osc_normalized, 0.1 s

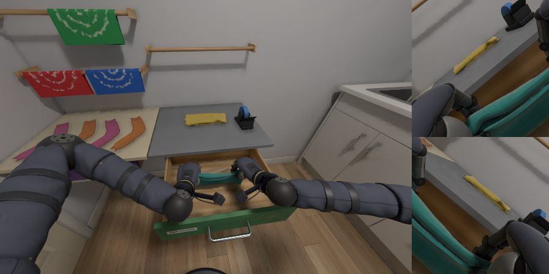R 486 -126 777, 37 15 -92, 87 28 40, 4, tips 16 37 126, 25 55 126, 8 56 127, -10 43 56, -22 42 51. L 465 39 778, 40 -5 -92, -92 4 -40, 5, tips 16 -38 123, 24 -58 125, 6 -58 124, -11 -43 56, -22 -41 51. Base. Head 0 39. Camera 136 0 1256, 78 0 -63, 0 -100 0

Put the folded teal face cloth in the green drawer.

[0.008, 0.002, -0.029, -0.007, 0.006, 0.001, 1.00, 0.000, 0.000, 0.000, 0.000, 0.000, 0.000, 0.000, 0.000, 0.000, 0.000, 0.000, 0.000, 0.000, 0.000, 0.000, 0.009, -0.004, -0.028, -0.005, 0.023, 0.000, 1.00, 0.000, 0.000, 0.000, 0.000, 0.000, 0.000, 0.000, 0.000, 0.000, 0.000, 0.000, 0.000, 0.000, 0.000, 0.000, 0.000, 0.000, 0.000, 0.000, 0.000]
